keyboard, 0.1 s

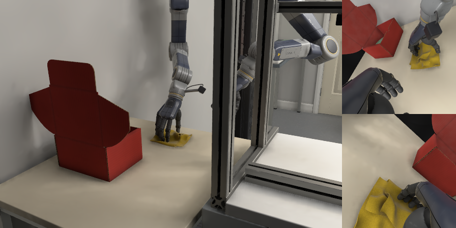R -9 532 1243, 0 100 1, -50 0 -86, 77, tips 15 3 125, 21 93 125, 3 97 125, -13 89 122, -27 91 109. L 186 416 1152, 0 100 0, 98 0 20, 39, tips 15 -20 124, 21 -74 125, 4 -74 125, -13 -75 122, -28 -76 109. Base. Camera 549, -1 34 94, 100 3 0

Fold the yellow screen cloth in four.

R> x11 index 0 -1 0 middle 0 -1 0 L> x1
